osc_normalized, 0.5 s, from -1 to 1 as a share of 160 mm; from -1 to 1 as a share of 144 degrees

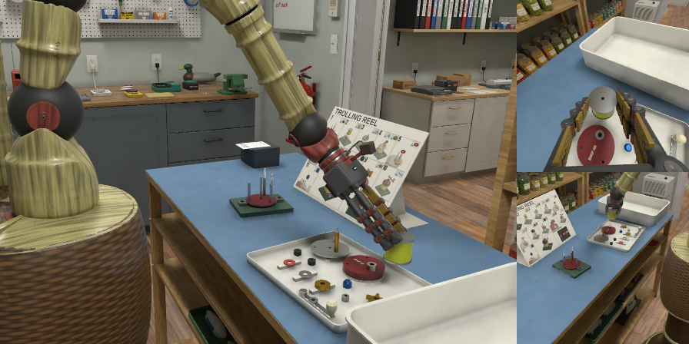R 619 -330 127, 32 -66 -68, -90 -43 0, 53. Camera -143 -969 553, 53 79 -30, 84 -55 2

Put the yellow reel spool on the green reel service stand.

[-0.013, 0.733, 0.325, -0.001, 0.001, 0.074, 0.24]
